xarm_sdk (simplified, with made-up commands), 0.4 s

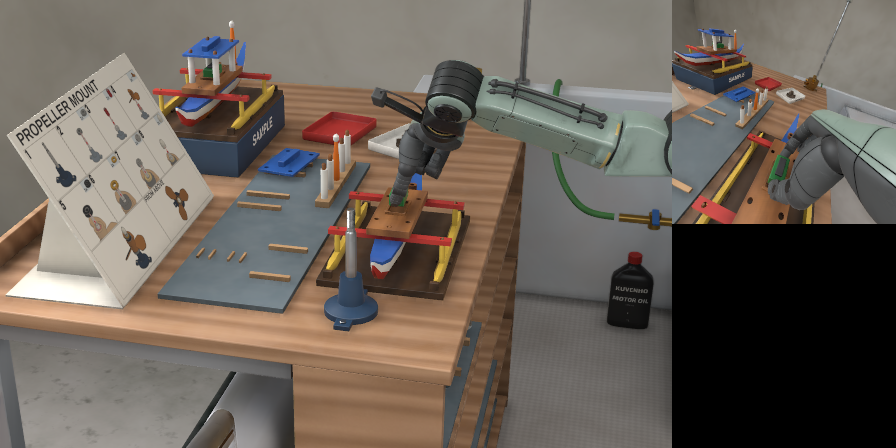R 563 -3 114, 34 5 -94, 19 -98 1, 23, tips 19 26 148, 20 84 150, 8 54 76, -14 52 68. Base. Camera -31 1499 804, 39 -82 -42, -91 -42 -1
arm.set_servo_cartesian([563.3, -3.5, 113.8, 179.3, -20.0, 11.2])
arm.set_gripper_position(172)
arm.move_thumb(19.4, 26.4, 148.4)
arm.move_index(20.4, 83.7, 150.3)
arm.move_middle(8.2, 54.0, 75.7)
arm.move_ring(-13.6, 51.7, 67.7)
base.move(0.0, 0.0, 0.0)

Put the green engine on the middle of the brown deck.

arm.set_servo_cartesian([563.6, -2.3, 113.1, 181.9, -15.4, 10.0])
arm.set_gripper_position(61)
arm.move_thumb(20.4, 43.6, 144.5)
arm.move_index(22.0, 66.9, 146.5)
arm.move_middle(8.2, 53.2, 76.3)
arm.move_ring(-13.6, 50.8, 68.2)
base.move(0.2, 0.0, 0.0)
